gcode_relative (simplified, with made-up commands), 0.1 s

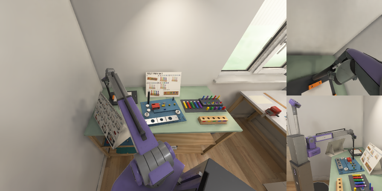R 852 -257 1026, 0 0 -100, 100 1 0, 0, tips 19 34 122, 17 65 123, 7 33 70, -7 28 65, -17 30 60. Base. Head -49 44. Camera 12 108 1667, 48 -54 -69, -75 -66 0

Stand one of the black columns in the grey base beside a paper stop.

G91 G1 X0.0 Y0.0 Z0.0 A0.0 B0.0 C0.0 S0.0
